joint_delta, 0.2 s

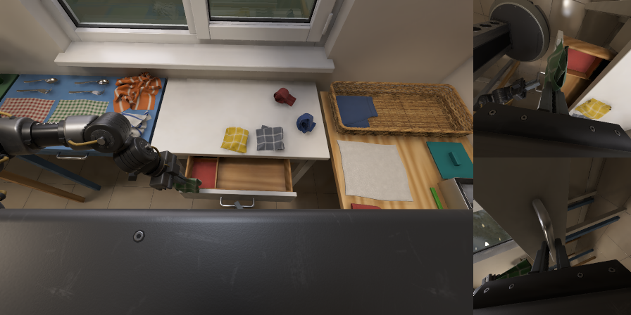R joints 6 8 -114 54 72 -7 -40, 282 -4 712, 82 50 -27, -26 -8 -96, 14. L joints 61 48 -96 127 -57 -26 67, 332 191 898, 0 -35 -94, 100 0 0, 3. Torso joints 862. Base. Head 0 64. Camera 112 1 1536, 43 0 -90, 0 -100 0

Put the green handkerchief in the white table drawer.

R494502498505501494490493 L501500500501499500501501
